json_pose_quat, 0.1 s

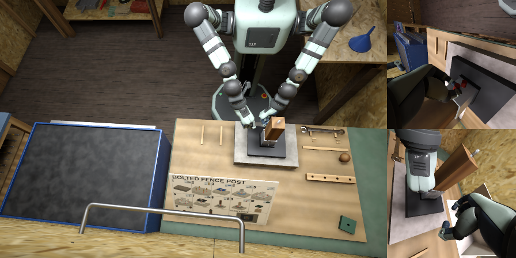R 543 -60 227, 0 0 -100, 77 64 0, 20, tips 14 17 90, 14 62 92, 5 36 62, -8 34 56. L 525 54 162, 55 29 -78, 1 94 35, 3, tips 13 -28 105, 13 -49 105, 6 -38 53, -8 -36 47. Base. Camera 957 -166 1136, -37 -12 -92, -10 99 -9
{"right": {"position": [0.543, -0.060, 0.227], "rotation": [0.002, 0.422, 0.906, -0.002], "gripper": 0.020, "thumb": [0.014, 0.017, 0.090], "index": [0.014, 0.062, 0.092], "middle": [0.005, 0.036, 0.062], "ring": [-0.008, 0.034, 0.056]}, "left": {"position": [0.525, 0.054, 0.162], "rotation": [0.283, 0.055, 0.943, 0.168], "gripper": 0.003, "thumb": [0.013, -0.028, 0.105], "index": [0.013, -0.049, 0.105], "middle": [0.006, -0.038, 0.053], "ring": [-0.008, -0.036, 0.047]}, "base": [0.000, 0.000, 0.000]}

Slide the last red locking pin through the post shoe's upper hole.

{"right": {"thumb": [0.014, 0.016, 0.090], "index": [0.014, 0.062, 0.091], "middle": [0.005, 0.037, 0.062], "ring": [-0.008, 0.034, 0.055]}, "left": {"position": [0.532, 0.053, 0.162], "rotation": [0.284, 0.055, 0.942, 0.168], "gripper": 0.000, "thumb": [0.013, -0.037, 0.102], "index": [0.015, -0.039, 0.102]}}
